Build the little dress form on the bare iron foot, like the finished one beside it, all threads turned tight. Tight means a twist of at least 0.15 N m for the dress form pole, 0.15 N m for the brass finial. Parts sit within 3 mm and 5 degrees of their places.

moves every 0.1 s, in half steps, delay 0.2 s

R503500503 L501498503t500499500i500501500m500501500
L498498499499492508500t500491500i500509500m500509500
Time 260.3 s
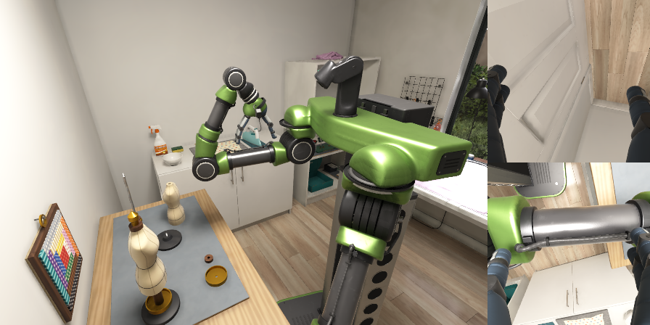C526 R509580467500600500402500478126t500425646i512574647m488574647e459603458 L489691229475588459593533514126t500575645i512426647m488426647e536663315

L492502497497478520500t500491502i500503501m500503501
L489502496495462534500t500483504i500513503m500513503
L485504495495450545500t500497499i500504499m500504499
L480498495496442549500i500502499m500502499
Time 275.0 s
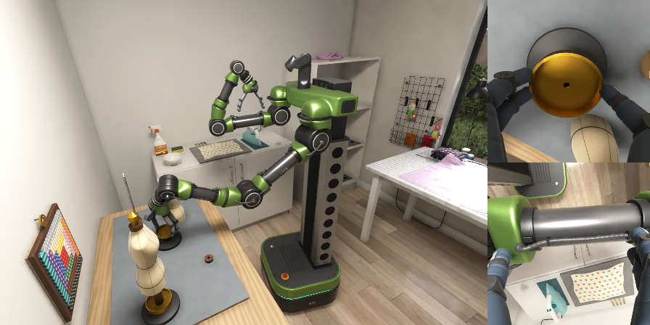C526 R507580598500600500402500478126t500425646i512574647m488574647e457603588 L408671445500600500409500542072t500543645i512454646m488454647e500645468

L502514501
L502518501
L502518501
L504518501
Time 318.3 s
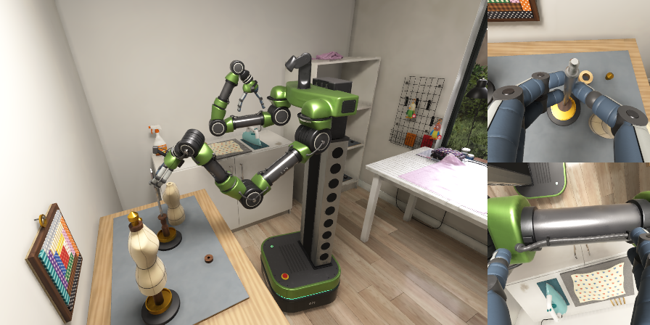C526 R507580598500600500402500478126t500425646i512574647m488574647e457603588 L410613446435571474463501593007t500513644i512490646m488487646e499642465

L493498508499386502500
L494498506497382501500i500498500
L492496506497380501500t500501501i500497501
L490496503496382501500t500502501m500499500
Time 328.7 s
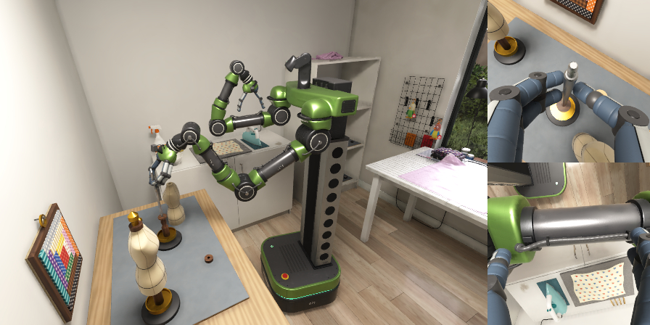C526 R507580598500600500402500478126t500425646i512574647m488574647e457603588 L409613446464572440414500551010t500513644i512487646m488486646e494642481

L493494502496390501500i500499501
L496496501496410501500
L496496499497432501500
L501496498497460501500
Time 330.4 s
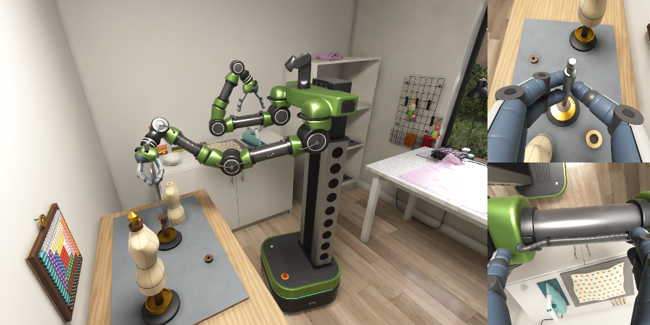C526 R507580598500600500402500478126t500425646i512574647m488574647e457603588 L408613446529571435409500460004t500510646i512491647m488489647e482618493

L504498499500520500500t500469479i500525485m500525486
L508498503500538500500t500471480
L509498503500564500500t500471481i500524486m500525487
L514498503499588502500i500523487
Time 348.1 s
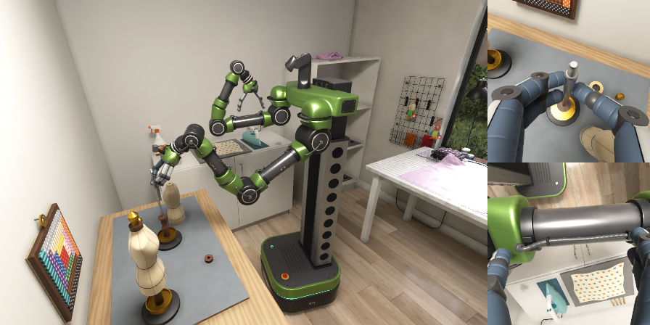C526 R507580598500600500402500478126t500425646i512574647m488574647e457603588 L409613446451572450429500571007t500512644i512489645m488488645e497644473

L492496504497380501500
L490496503497382501500
L491496501496390501500t500499500
L494496500496410501500
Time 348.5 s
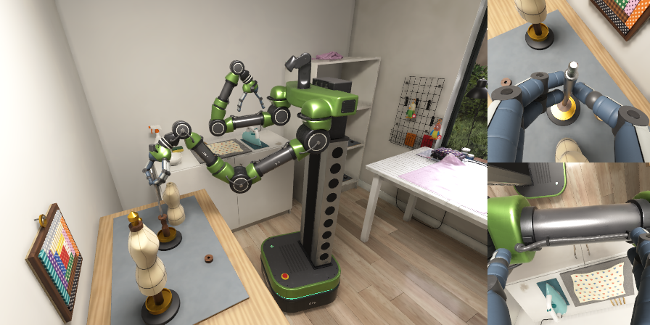C526 R507580598500600500402500478126t500425646i512574647m488574647e457603588 L409613446493572431401500511007t500512644i512489645m488488645e490638488

L496496499497432501500
L501496498497460501500
hold
L504498499500494500500
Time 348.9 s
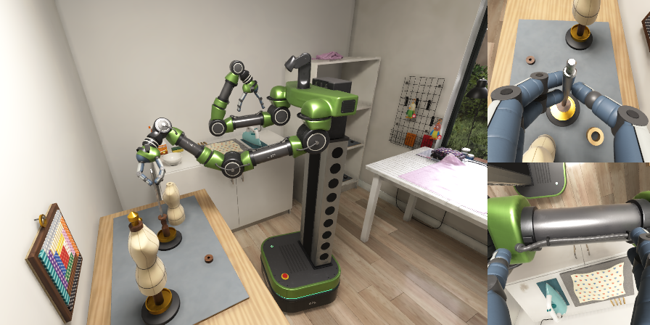C526 R507580598500600500402500478126t500425646i512574647m488574647e457603588 L408613446529571436409500459006t500512644i512489645m488488645e482618493

L504498499500498500500
hold
hold
L502498501500502500500t500504502i500502501m500502501
L502498501500504500500
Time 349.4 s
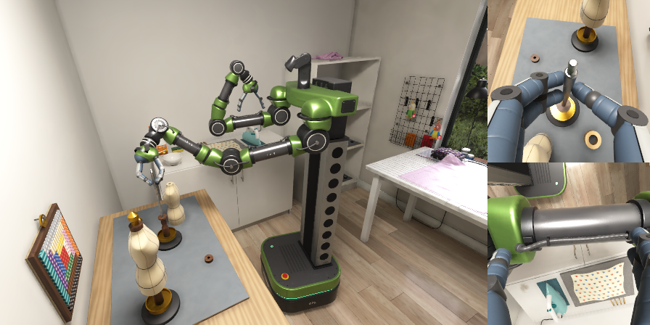C526 R507580598500600500402500478126t500425646i512574647m488574647e457603588 L408613446531571436410500456006t500512644i512489645m488488645e482617493

Li500503501m500503501
L503498499500506500500i500504500m500504500
L503498499500506500500t500495498i500504498m500504498
L503498499500506500500t500482492i500513494m500513494
L503498499500506500500t500472484i500521488m500521489
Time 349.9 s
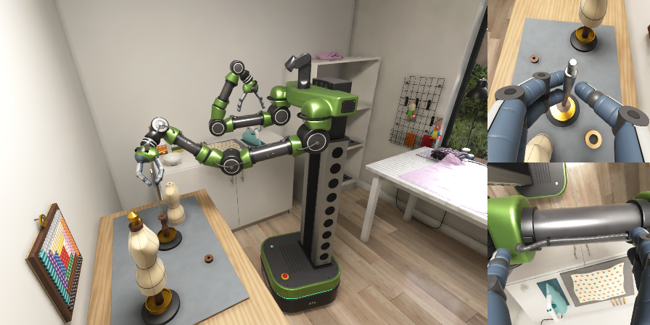C526 R507580598500600500402500478126t500425646i512574647m488574647e457603588 L408613446530570436409500458008t500515646i512490647m488489647e482617493

L503498499500508500500t500472482i500524486m500524487
L504498501500520500500t500474483i500524486m500524487
L506498502499538502500t500475485
L509498503499564502500i500523487m500525487
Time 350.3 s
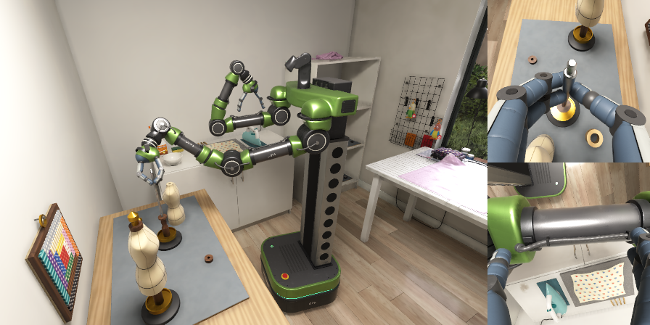C526 R507580598500600500402500478126t500425646i512574647m488574647e457603588 L408613446527571435407500462000t500508642i512493646m488491645e483620493

L512498502499588502500
L514498503500604500500
L515498501499612502500
L515498499499614502500
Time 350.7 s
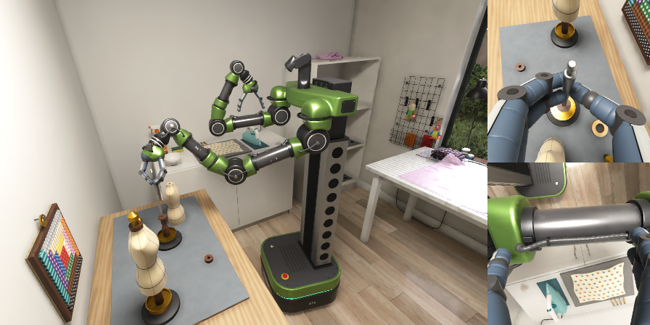C526 R507580598500600500402500478126t500425646i512574647m488574647e457603588 L408613446506571430400500492000t500509643i512494645m488491645e487631491

L514498496499612502500
L514498496499612502500
L513498494499612502500
L511500493500614500500
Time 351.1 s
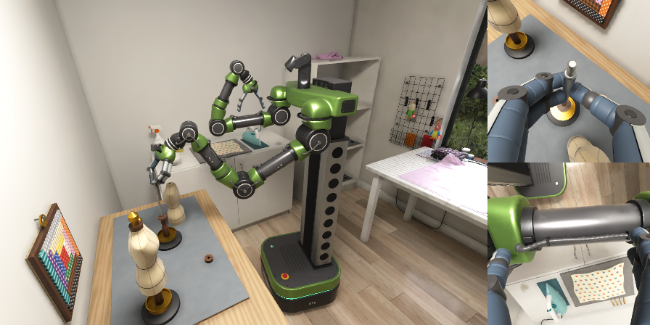C526 R507580598500600500402500478126t500425646i512574647m488574647e457603588 L409613446463571440415500553000t500509643i512494645m488491645e494643481

L511500491502612501500
L510498491502602501500
L507498492502584501500
L506498496502554501500
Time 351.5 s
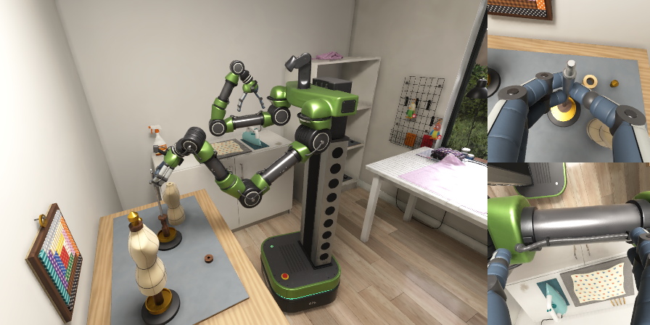C526 R507580598500600500402500478126t500425646i512574647m488574647e457603588 L410613446434571474464501593000t500509643i512494646m488491645e499643465

L505498498502528501500
hold
hold
hold
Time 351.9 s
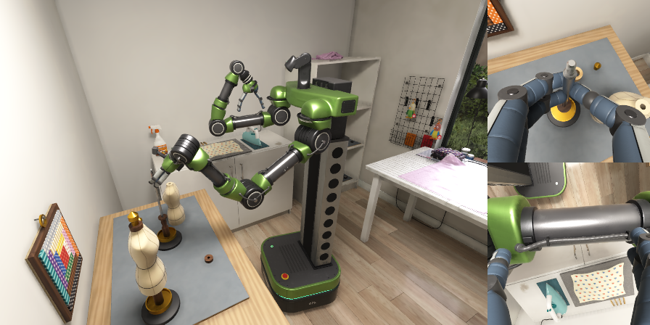C526 R507580598500600500402500478126t500425646i512574647m488574647e457603588 L410613446429570501502501600000t500509643i512494646m488491645e500637456

hold
L504498501502498501500t500487494i500512494m500513494
L504496501503492499500t500499500i500501500m500501500
L503496503501472498500t500501500i500499500m500499500
L500498506500446500500t500502499i500498499m500497500
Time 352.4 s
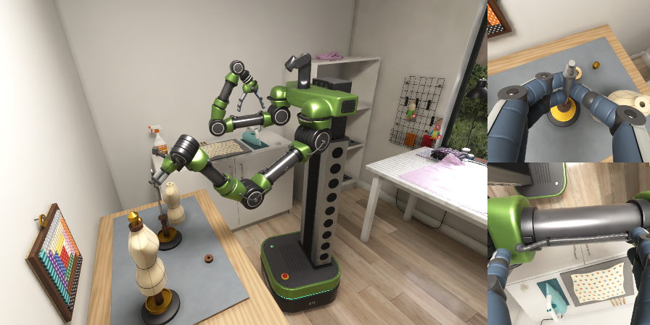C526 R507580598500600500402500478126t500425646i512574647m488574647e457603588 L410613446429570501502500600000t500509643i512493646m488491645e500637456

L499498510500416500500t500501499
L498498512500396500500
L496496511499386502500
L494496511499386502500
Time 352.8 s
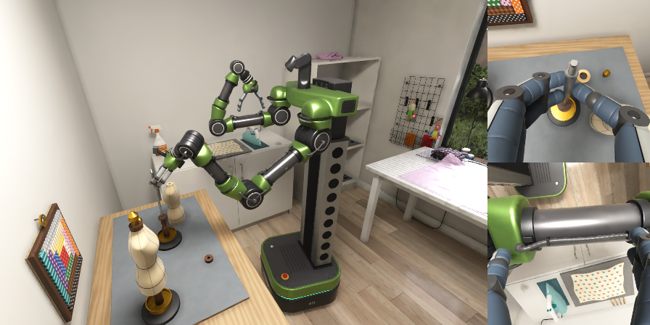C526 R507580598500600500402500478126t500425646i512574647m488574647e457603588 L410613446433571479470500596005t500512643i512490646m488489646e500641461

L495496509499386502500
L494498506499386502500
L492498506497382501500
L490496503497380501500
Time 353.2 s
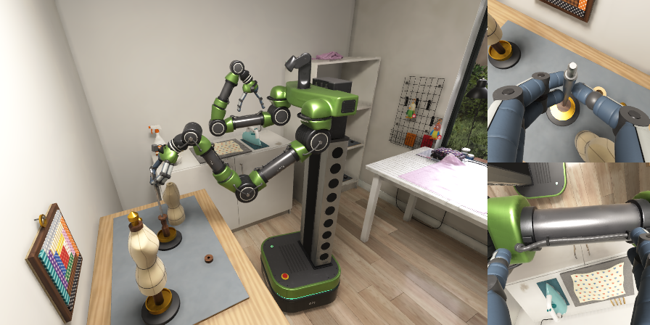C526 R507580598500600500402500478126t500425646i512574647m488574647e457603588 L409613446464572440414500551006t500512643i512490645m488488646e494642481

L490496503496382499500
L491496501496390501500
L494496500496410501500
L498496499497432501500t500498500m500501500
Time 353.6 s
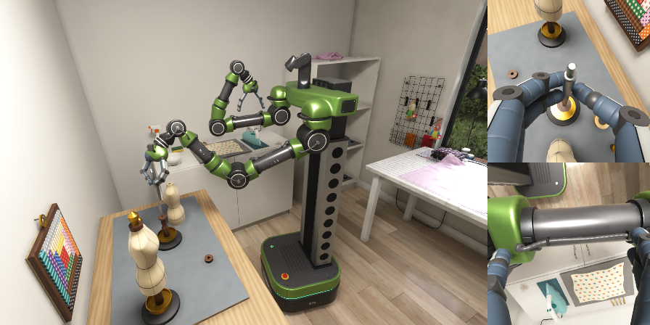C526 R507580598500600500402500478126t500425646i512574647m488574647e457603588 L408613446510571431401501486006t500512643i512490645m488488646e486629492

L500496500497458501500i500501500
Lt500498500
Li500501500
hold
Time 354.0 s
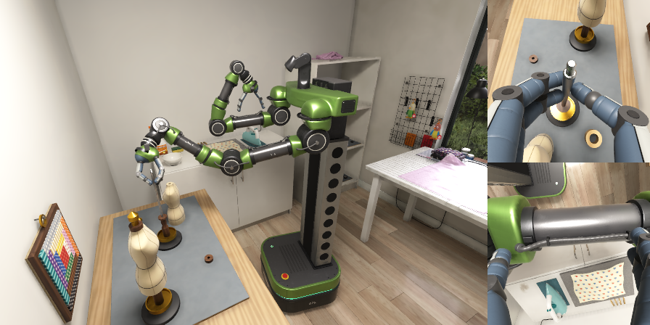C526 R507580598500600500402500478126t500425646i512574647m488574647e457603588 L408613446530570436410500457005t500511643i512490646m488488646e482617493

Lt500498500
Li500502500
Lt500505503i500499501m500503501
L504498499502502501500t500506502
L504500499502504501500i500499500m500504501
L504500499500506500500t500489495i500509496m500508496
L503500499500506500500t500476488i500519491m500516491
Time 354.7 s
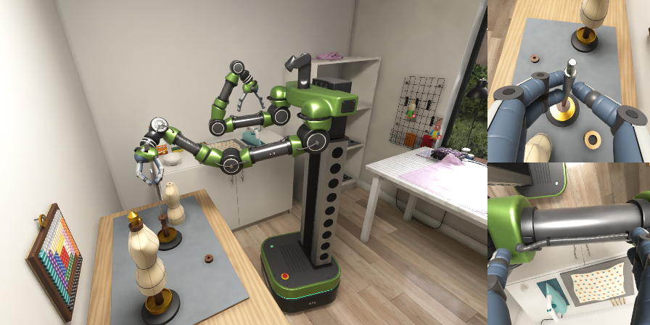C526 R507580598500600500402500478126t500425646i512574647m488574647e457603588 L408612446531571436410500457008t500514645i512489647m488489647e482616493

L503500499500506500500t500468481i500526487m500523486
L503498499500506500500t500475485i500522488m500520489
Lt500481490i500517491m500517491
L504498501500514500500t500479488i500519490m500520490
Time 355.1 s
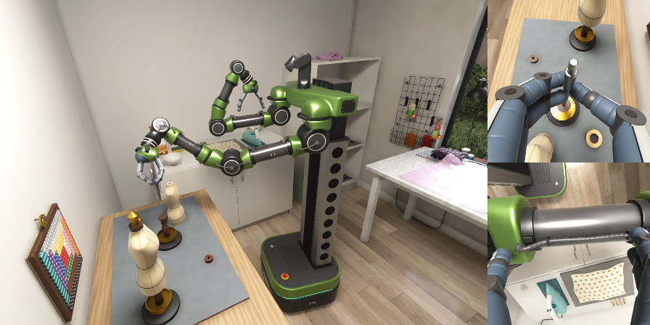C526 R507580598500600500402500478126t500425646i512574647m488574647e457603588 L408613446529571435409500459000t500509643i512492645m488491645e482618493

L506498502500528500500t500476486i500522488m500522488
L508498503500552500500t500480490i500518491m500518491
L510498501499576502500t500483491i500516492m500516492
L512498502499596502500
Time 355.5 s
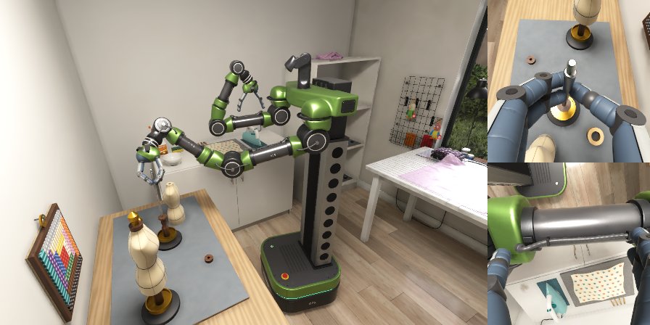C526 R507580598500600500402500478126t500425646i512574647m488574647e457603588 L408613446524571434406500466000t500509643i512493645m488491645e483621493

L515500501499608502500t500480489i500519490m500518491
L515500499497614501500t500477486i500521488m500520489
L514500496497614501500t500474484i500523486m500523487
L514500496499612502500i500523487m500523488
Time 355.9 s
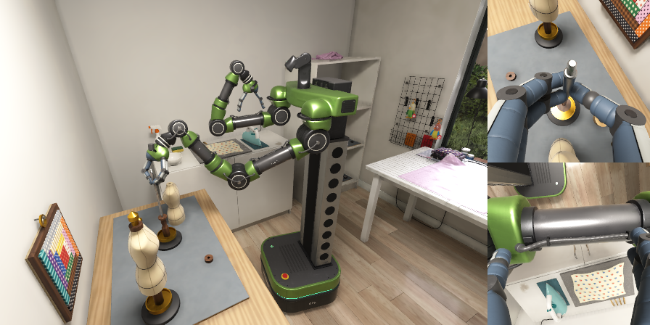C526 R507580598500600500402500478126t500425646i512574647m488574647e457603588 L409613447490571431401500515000t500509643i512493646m488491645e490637489

L513500494500612500500t500475485
L511500493500612500500
L511500491502614501500
L510500491502608501500
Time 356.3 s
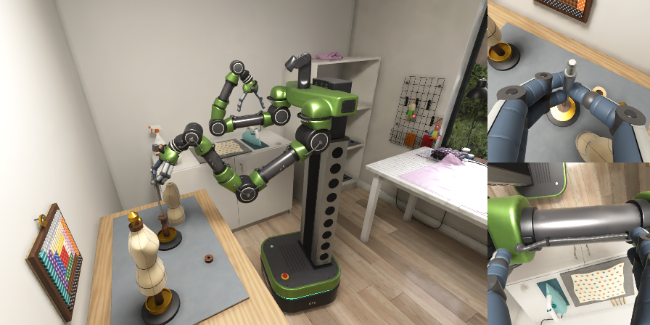C526 R507580598500600500402500478126t500425646i512574647m488574647e457603588 L409613447446571454436501577000t500509643i512493645m488491645e498644471

L508500490502596501500
L506498494502570501500
L506498496502540501500
hold
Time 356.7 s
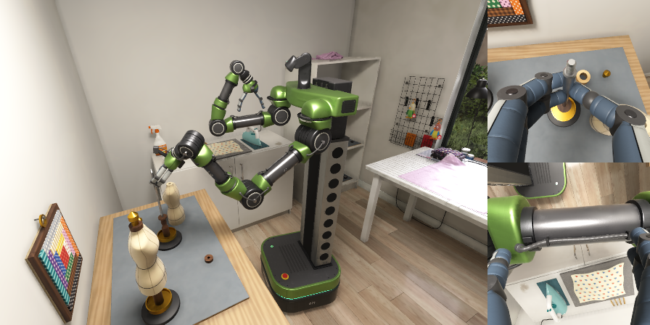C526 R507580598500600500402500478126t500425646i512574647m488574647e457603588 L410613446429570492490501600000t500509643i512493646m488491645e500639458

hold
hold
hold
Lt500487494i500513494m500512495
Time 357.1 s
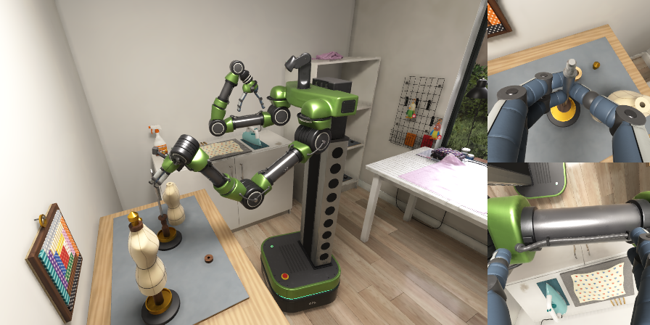C526 R507580598500600500402500478126t500425646i512574647m488574647e457603588 L410613446429570501502501600000t500509643i512493646m488491645e500637456

L504498501503492499500t500499500i500501500m500501500
L503498503503472499500t500502500i500499500m500498500
L500498506500446500500t500502500i500498500m500497500
L499498510500418500500i500499499
L496498511500396500500
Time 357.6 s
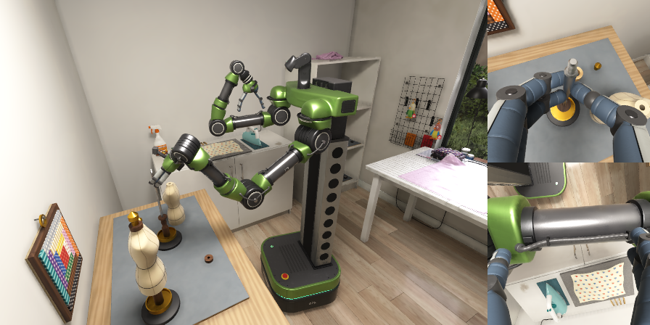C526 R507580598500600500402500478126t500425646i512574647m488574647e457603588 L410613446430571493490500599004t500511643i512490647m488490645e500639459

L496496511499386502500
L494496511499386502500
L495496509499386502500
L494496506499386502500t500499499
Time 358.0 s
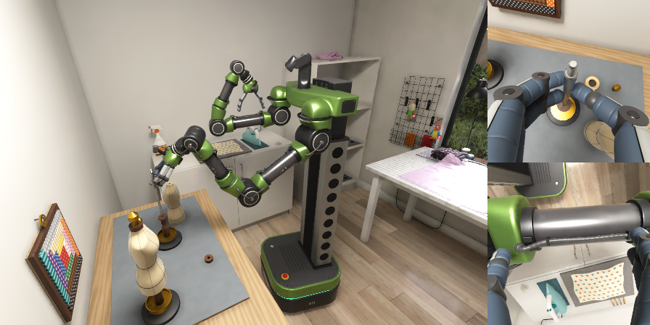C526 R507580598500600500402500478126t500425646i512574647m488574647e457603588 L409613446447571454435500576006t500512643i512490646m488488646e497644473

L492496504497382501500
L492496504498380499500
L490496503496382499500
L491496501496390501500
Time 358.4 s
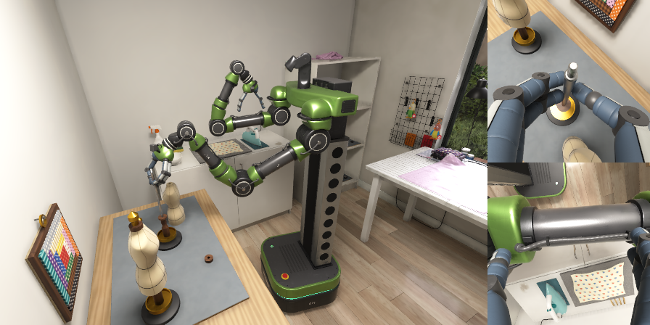C526 R507580598500600500402500478126t500425646i512574647m488574647e457603588 L409613446487572432402500519005t500512643i512490646m488488646e490638488

L494496500496410501500
L498496499497432501500
L501496498497460501500
L503496499499480502500
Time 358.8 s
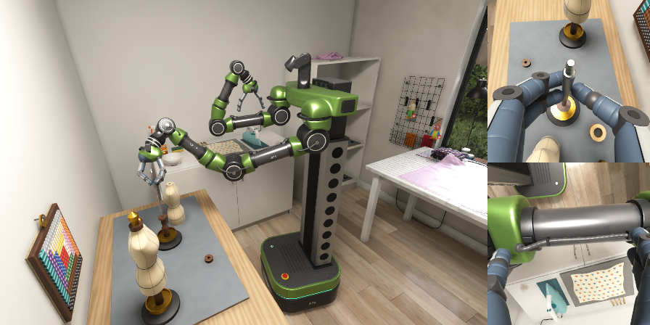C526 R507580598500600500402500478126t500425646i512574647m488574647e457603588 L408613446523571433405500468005t500511642i512490646m488488646e484624493

hold
L504498501500498500500t500500501
hold
hold
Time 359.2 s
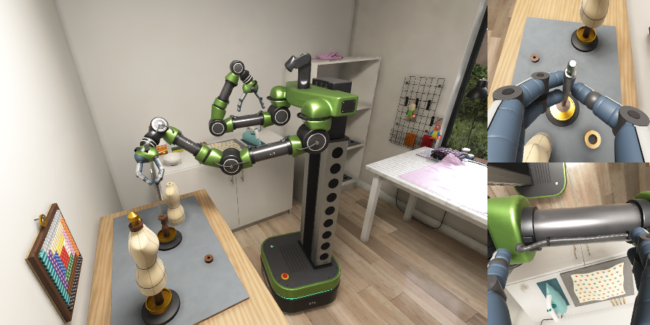C526 R507580598500600500402500478126t500425646i512574647m488574647e457603588 L408613446531571436410500456006t500511643i512489646m488488646e482616493

L503500499500502500500t500506502i500499500m500503501
L503500499500504500500i500499501
L503500499500506500500m500503501
L504498499500506500500t500501501m500499500
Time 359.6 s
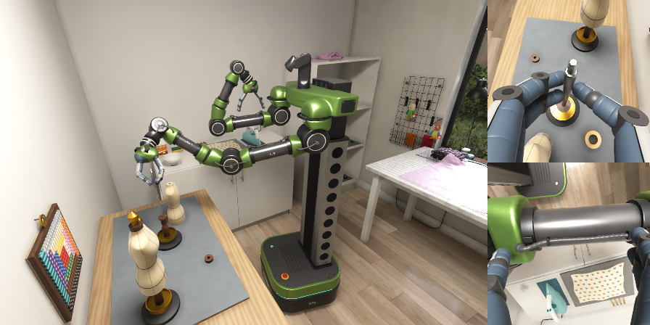C526 R507580598500600500402500478126t500425646i512574647m488574647e457603588 L408613446531571436410500457008t500514644i512489646m488489646e482616493

L504498499500506500500t500495498i500504498m500503498
Lt500494498i500504498
L503498499500504500500t500494498i500504498m500504498
L503498499500508500500t500496499i500504499m500504499
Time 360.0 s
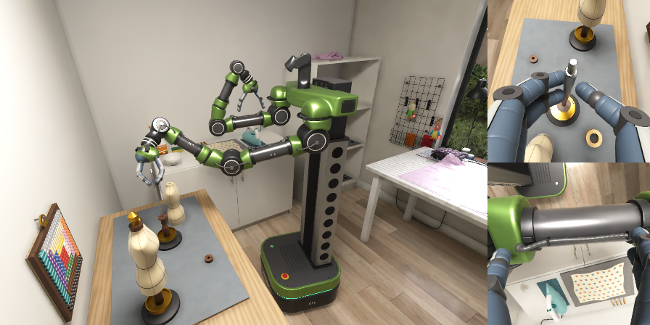C526 R507580598500600500402500478126t500425646i512574647m488574647e457603588 L408613447528571435408500460008t500515645i512490646m488490646e482618493

L504498501500522500500t500497499m500504499
L506500502500538500500t500496499i500505498m500505498
L510500501500564500500t500495499i500506498m500506498
L513500500500588500500t500495498i500507497m500506498
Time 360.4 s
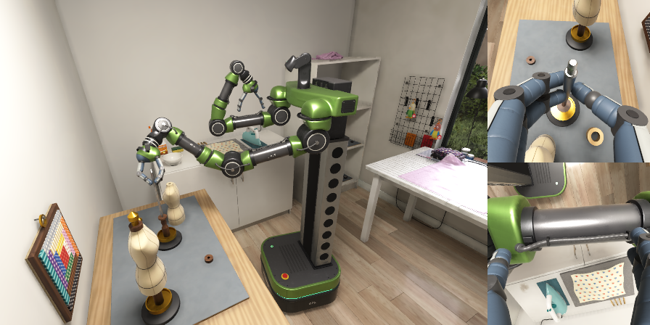C526 R507580598500600500402500478126t500425646i512574647m488574647e457603588 L408613447522571433405500470003t500511643i512490646m488491646e484623493

L513500500500604500500t500494498i500508497m500507498
L513500498500612500500t500493497i500508497
L514500496500614500500t500492496i500509496m500507497
L512500496499614502500t500491496m500508497
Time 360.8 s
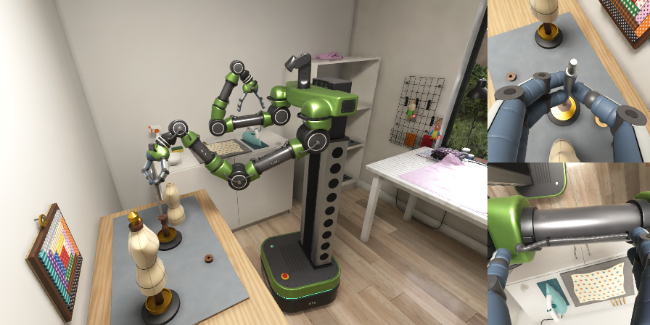C526 R507580598500600500402500478126t500425646i512574647m488574647e457603588 L409613447484571431403500523002t500511644i512491646m488492645e491639488

L511500493499612502500t500490496i500510496m500509497
L511500493500612500500t500489495m500509496
L510500491502614501500i500511495m500510496
L508500490503614499500t500488495i500512495m500511496
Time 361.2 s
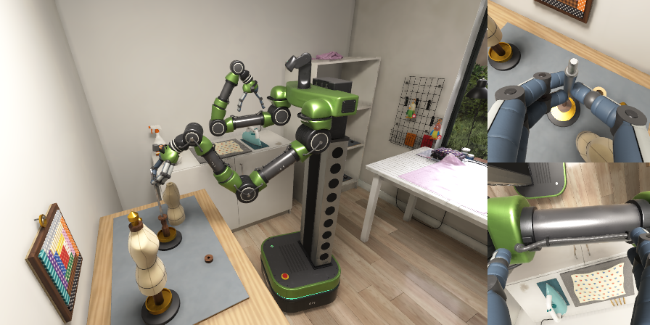C526 R507580598500600500402500478126t500425646i512574647m488574647e457603588 L410613447450570450430500571001t500510643i512491646m488492646e496644477

L507500492502604501500
L506500494502586501500t500487494i500513494m500512495
L503500497502556501500t500486493
L503500499t500485492i500514493m500513494
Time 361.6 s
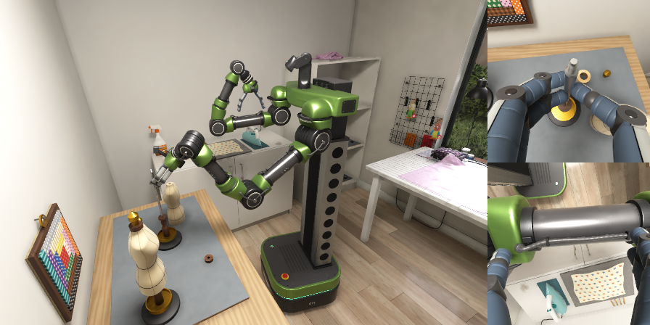C526 R507580598500600500402500478126t500425646i512574647m488574647e457603588 L410613446430571488484501599001t500510644i512492646m488493646e500641461

hold
Lt500483492i500515493m500514493
hold
Lt500482491i500516492m500516492
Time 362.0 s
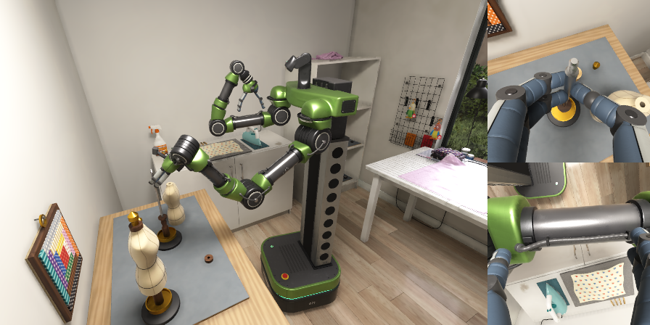C526 R507580598500600500402500478126t500425646i512574647m488574647e457603588 L410613446429570501502500600001t500510643i512492646m488493646e500637456

Lt500491496i500508497m500508497
Lt500501500i500500501m500501500
Lt500502500i500498500m500498500
Lt500503500i500497500m500497500
Lt500503500i500497499m500495500
Lt500509501i500490500m500488501
Lt500518502i500482500m500481501
Lt500518501i500481500m500481500
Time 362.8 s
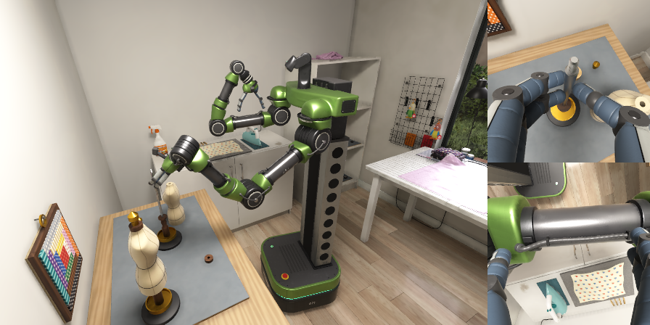C526 R507580598500600500402500478126t500425646i512574647m488574647e457603588 L410613446429571501502500600010t500515644i512487646m488488646e501637456

Li500486500m500486500
Lt500506500
hold
hold
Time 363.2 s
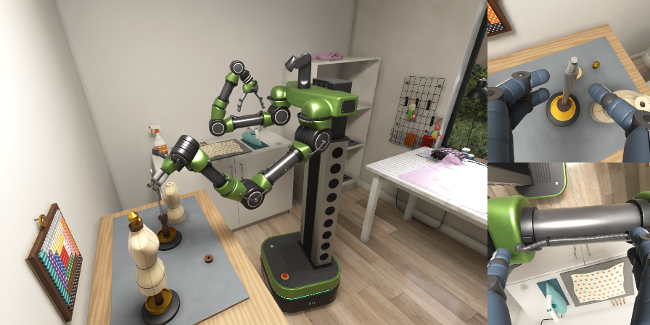C526 R507580598500600500402500478126t500425646i512574647m488574647e457603588 L410613446429571501502500600045t500532645i512470646m488470646e501637456

hold
L504498501500502500500
hold
L502498501
L501510503499492508500
L502532505499480523500
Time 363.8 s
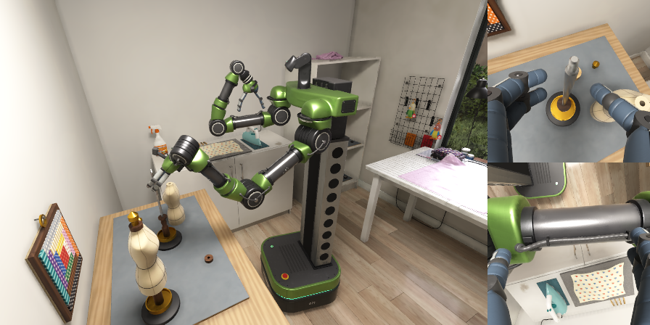C526 R507580598500600500402500478126t500425646i512574647m488574647e457603588 L410613446429571502503500600047t500533645i512468646m488468646e501637456

L504566506498468531500
L506596506497460528500
L504616508498456518500
L504628508499456510500
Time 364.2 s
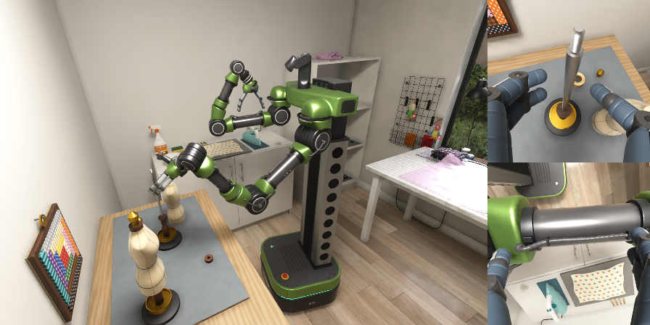C526 R507580598500600500402500478126t500425646i512574647m488574647e457603588 L410620446422562493491500600047t500533645i512468646m488468646e505646459

L502632507499456504500
L500634506499458502500
L500632506500460500500
L501632504500462500500
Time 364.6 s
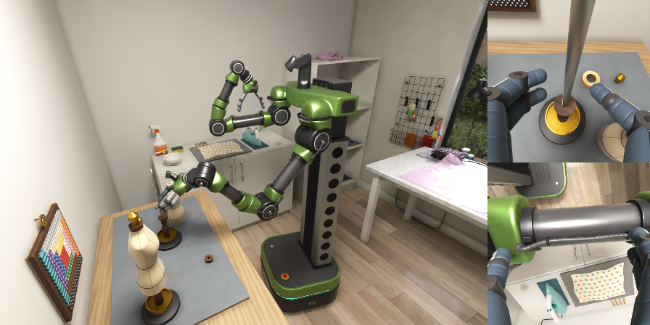C526 R507580598500600500402500478126t500425646i512574647m488574647e457603588 L410641446423557472466500594047t500533645i512468646m488468646e517664471

L502622505500466500500
L501608504498472499500
L501578503497480501500
L501544503
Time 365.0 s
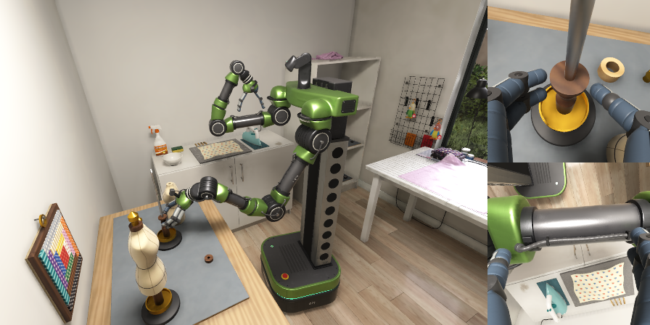C526 R507580598500600500402500478126t500425646i512574647m488574647e457603588 L410665447432558455445500584047t500533645i512468646m488468646e529675482

hold
hold
hold
hold
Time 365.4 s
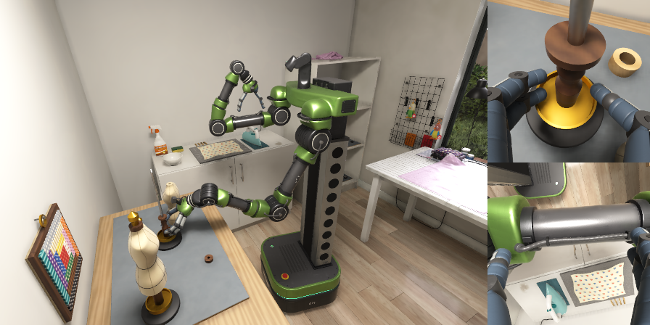C526 R507580598500600500402500478126t500425646i512574647m488574647e457603588 L410670447433557452442500581047t500533645i512468646m488468646e531677484

hold
hold
L499496502
hold
hold
L502498501
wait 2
Lt500495500i500505500m500505500
L503496499500502500500
hold
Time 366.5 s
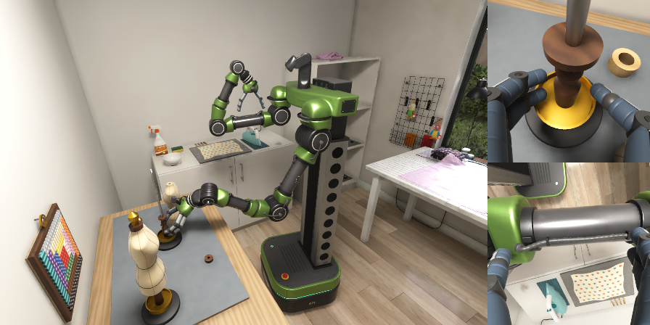C526 R507580598500600500402500478126t500425646i512574647m488574647e457603588 L410670447433557452442500581047t500533645i512468646m488468646e531677484

Lt500496500i500505500m500505500
L502498501500504500500t500496500i500505500m500505500
Lt500496500
Lt500496500i500504500m500505500
